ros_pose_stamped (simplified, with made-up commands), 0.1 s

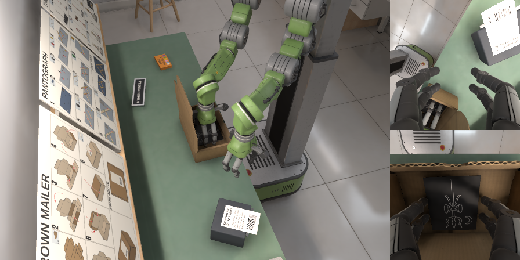R 428 238 822, 0 0 -100, -3 100 0, 101, tips 19 -60 147, 18 58 147, -18 57 147, -18 -62 147. L 389 511 953, 0 0 -100, 85 53 0, 59, tips 18 37 146, 18 -37 146, -18 -37 147, -18 37 147. Base. Camera 697 1133 1919, -16 -63 -76, -97 26 -1
right_pose: {position: {x: 0.4280, y: 0.2381, z: 0.8216}, orientation: {x: -0.014, y: 1.000, z: 0.000, w: 0.002}}
right_gripper: {position: 0.1014}
right_thumb: {thumb_x: 0.0186, thumb_y: -0.0598, thumb_z: 0.1469}
right_index: {index_x: 0.0184, index_y: 0.0576, index_z: 0.1472}
right_middle: {middle_x: -0.0184, middle_y: 0.0571, middle_z: 0.1470}
right_ring: {ring_x: -0.0184, ring_y: -0.0624, ring_z: 0.1469}
left_pose: {position: {x: 0.3889, y: 0.5111, z: 0.9533}, orientation: {x: 0.487, y: 0.874, z: 0.000, w: 0.002}}
left_gripper: {position: 0.0587}
left_thumb: {thumb_x: 0.0182, thumb_y: 0.0375, thumb_z: 0.1465}
left_index: {index_x: 0.0184, index_y: -0.0373, index_z: 0.1464}
left_middle: {middle_x: -0.0184, middle_y: -0.0372, middle_z: 0.1467}
left_ring: {ring_x: -0.0184, ring_y: 0.0373, ring_z: 0.1466}
base: {forward: 0.0000, left: 0.0000, turn_left: 0.000}

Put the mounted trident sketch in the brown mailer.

right_pose: {position: {x: 0.4281, y: 0.2380, z: 0.8215}, orientation: {x: -0.014, y: 1.000, z: 0.001, w: 0.002}}
right_gripper: {position: 0.1032}
right_thumb: {thumb_x: 0.0186, thumb_y: -0.0614, thumb_z: 0.1462}
right_index: {index_x: 0.0184, index_y: 0.0582, index_z: 0.1472}
right_middle: {middle_x: -0.0184, middle_y: 0.0581, middle_z: 0.1461}
right_ring: {ring_x: -0.0184, ring_y: -0.0624, ring_z: 0.1459}
left_pose: {position: {x: 0.3888, y: 0.5110, z: 0.9534}, orientation: {x: 0.487, y: 0.874, z: 0.000, w: 0.002}}
left_gripper: {position: 0.0592}
left_thumb: {thumb_x: 0.0182, thumb_y: 0.0369, thumb_z: 0.1465}
left_index: {index_x: 0.0184, index_y: -0.0376, index_z: 0.1464}
left_middle: {middle_x: -0.0184, middle_y: -0.0372, middle_z: 0.1468}
left_ring: {ring_x: -0.0184, ring_y: 0.0372, ring_z: 0.1466}
base: {forward: 0.0001, left: -0.0001, turn_left: 0.000}
